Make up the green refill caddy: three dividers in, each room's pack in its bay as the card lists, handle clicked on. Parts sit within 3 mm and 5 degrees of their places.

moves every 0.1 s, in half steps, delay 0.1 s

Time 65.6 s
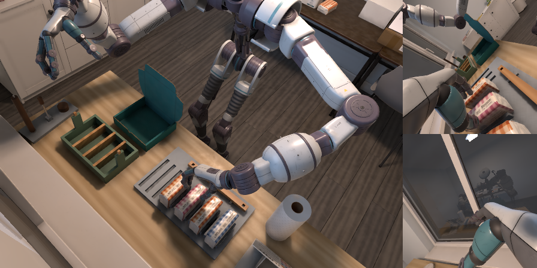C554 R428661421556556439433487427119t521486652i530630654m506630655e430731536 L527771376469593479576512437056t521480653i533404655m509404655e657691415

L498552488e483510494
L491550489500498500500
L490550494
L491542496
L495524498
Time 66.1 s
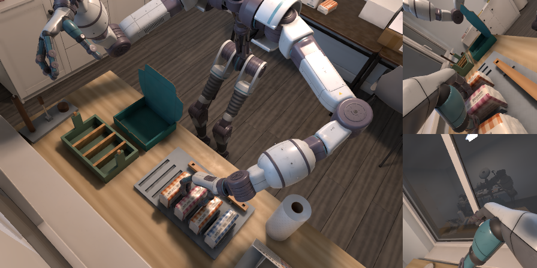C554 R428661421556556439433487427119t521486652i530630654m506630655e430731536 L527783374470593479577511438056t521480653i533404655m509404655e653694414

hold
L502500499
Lt500496500i500502500m500502500
Lt500493500i500505500m500506500
Lt500493500i500508500m500509500
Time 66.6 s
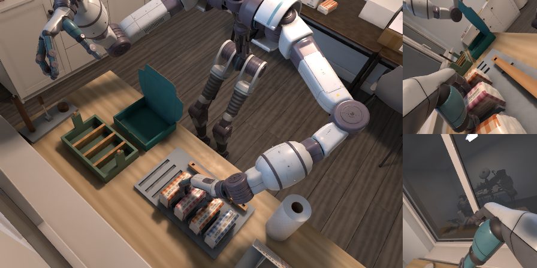C554 R428661421556556439433487427119t521486652i530630654m506630655e430731536 L526786373470593479578511438055t521479653i533404655m509404655e651696413

Lt500495500m500505500
Lt500496500i500505500m500506500
Lt500496500i500506500m500505500
Lt500495500
Lt500496499i500503499m500502499
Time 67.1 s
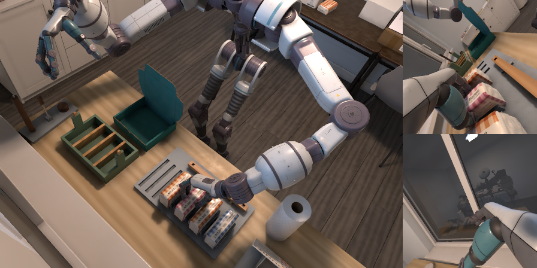C554 R428661421556556439433487427119t521486652i530630654m506630655e430731536 L526786373470593479578511438040t521473654i533412655m509413655e651696413

Lt500491498i500505499m500504498
Lt501488498i500506499m500506498
L500498500
L498484501
L498468501i499504499
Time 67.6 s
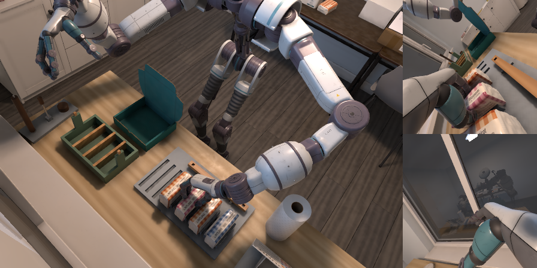C554 R428661421556556439433487427119t521486652i530630654m506630655e430731536 L526786373470593479578511438030t522467653i534416655m509417654e652696413

L497452502500498500500t500495499
L496446505t500497500i500503500m500503500e510474501
L495450503500498500500t500498500i500502500m500502500
L497462502
L498482501
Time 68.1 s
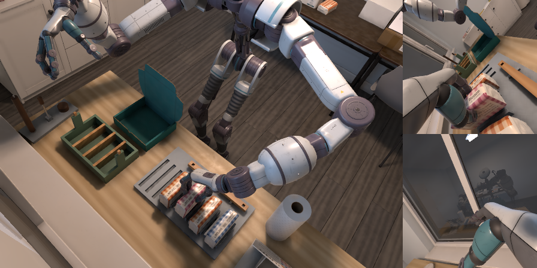C554 R428661421556556439433487427119t521486652i530630654m506630655e430731536 L525775374470593478578511439031t522468654i534416655m510417655e654691414

hold
Lt500497499
hold
hold
hold
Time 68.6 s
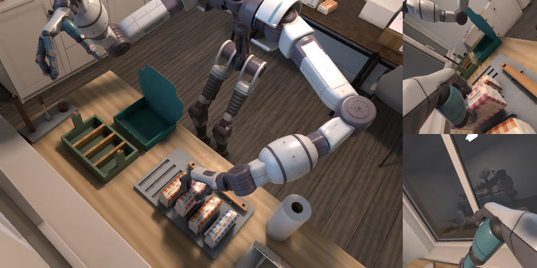C554 R428661421556556439433487427119t521486652i530630654m506630655e430731536 L525773374470593478578511439032t522469654i534416655m510417655e654691414

hold
hold
hold
L490480508
L481456515t500497500
